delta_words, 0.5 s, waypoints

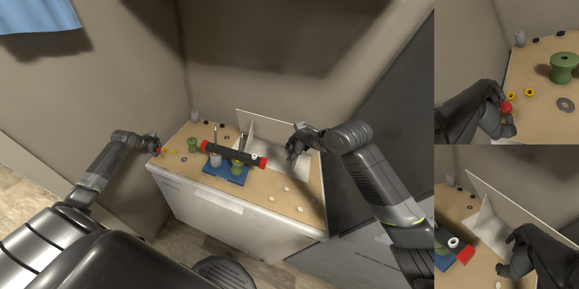R 280 419 386, -25 97 6, 24 0 97, 31, tips 16 15 124, 15 79 125, 6 43 74, -10 40 66, -22 39 59. L -313 570 537, 26 97 2, 11 0 -99, 21, tips 17 -22 107, 17 -72 108, 6 -44 74, -10 -40 66, -21 -39 59. Base. Head 23 44. Camera 1481, 0 70 72, 100 0 0

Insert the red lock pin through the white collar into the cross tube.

R right 0 open 1t501500500i500500500m500500500l500500500 L right 0 tipaway 0 close 8t500495499i500507500m500500500l500500500 B500500500
